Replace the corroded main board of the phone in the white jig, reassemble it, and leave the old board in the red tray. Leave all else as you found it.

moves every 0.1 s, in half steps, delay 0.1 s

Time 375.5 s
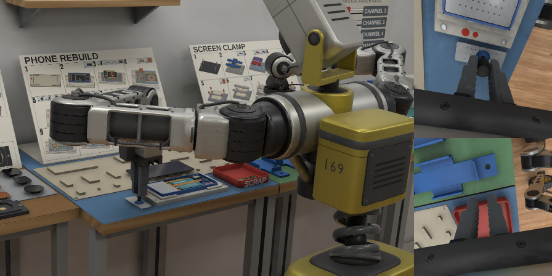C517 R552635680500600500560500420014e623575692 L471646618501600500561499421016e447587550

L536452533e504470545
L561474557
L574488567
L575496568
L575500568
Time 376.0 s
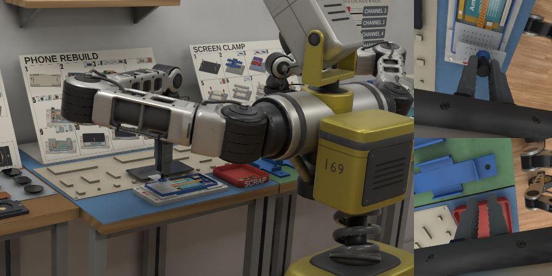C517 R552635680500600500560500420014e623575692 L485637631501600500561499421016e449581565

L577502567
L576502566e543496588
L567504562e544496577
L550518545e534506554
L528528526e520510530
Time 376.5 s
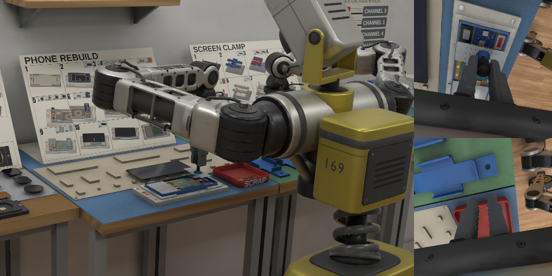C517 R552635680500600500560500420014e623575692 L505638648501600500561499421016e459580590

L510520510e509506511
Le501502502
hold
hold
L500500500
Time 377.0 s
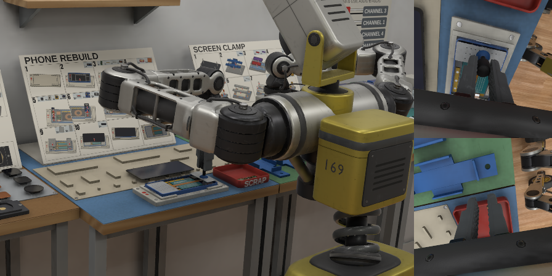C517 R552635680500600500560500420014e623576692 L508641651501600500561500421016e462582594

hold
L500502500
L500506500501502502500
L500512500
L500516500
L498514501494500495500
